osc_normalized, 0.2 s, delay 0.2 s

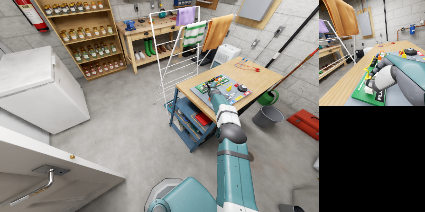R 686 629 70, 8 80 -59, 100 -4 9, 0, tips 17 36 124, 16 57 124, 6 45 63. Base. Head 58 52. Camera -21 236 684, 33 52 -79, 85 -53 0

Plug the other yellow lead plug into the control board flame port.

[-0.005, -0.002, -0.047, 0.000, 0.000, 0.000, 1.00, 0.000, 0.000, 0.000, 0.000, 0.000, 0.000, 0.000, -0.001, -0.009, 0.000, 0.000, 0.000, 0.000, 0.000]
